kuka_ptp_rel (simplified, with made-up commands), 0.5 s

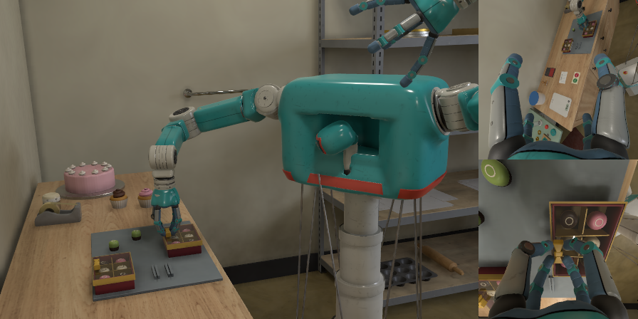R joints 21 75 -33 112 -108 81 117, 368 -431 67, 2 0 -100, -14 99 0, 24, tips 0 -19 124, 20 0 124, 0 19 125, -18 0 125. L joints 84 62 -22 73 -62 96 -118, 497 255 579, 21 -79 -58, -97 -26 1, 126, tips 0 73 123, 73 0 123, 0 -73 123, -73 0 123. Torso joints 484. Base. Camera 1335 607 601, -76 -60 -23, -61 79 -3

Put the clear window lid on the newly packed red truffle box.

R: PTP_REL {A1 -2.51, A2 7.32, A3 5.18, A4 10.77, A5 -3.54, A6 -2.51, A7 7.16}
R: GRIP(50.9)
R: SET_thumb({thumb_x 0.0, thumb_y -11.9, thumb_z -1.0})
R: SET_index({index_x 11.4, index_y 0.0, index_z -1.1})
R: SET_middle({middle_x 0.0, middle_y 10.5, middle_z -1.6})
R: SET_ring({ring_x -10.5, ring_y 0.0, ring_z -1.6})
